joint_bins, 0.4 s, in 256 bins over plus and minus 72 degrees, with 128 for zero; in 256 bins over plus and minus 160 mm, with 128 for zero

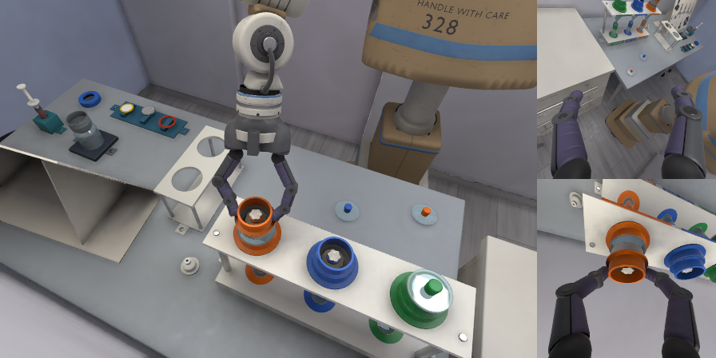R joints 112 27 -108 52 -67 11 21, 625 -331 270, 49 6 -87, -13 99 0, 47, tips 0 -32 146, 0 32 146. L joints 40 135 -42 132 -7 50 -153, 273 339 358, 40 -68 -61, -63 -69 36, 126, tips 0 75 146, 0 -74 147. Torso joints 642. Base. Camera 859 -237 688, -57 -17 -80, -27 96 -2

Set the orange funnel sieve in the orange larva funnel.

124 130 129 132 131 124 130 65 128 128 128 128 128 128 128 128 128 128 128 128 128 255 128 128 128 128 128 128 128 128 128 128
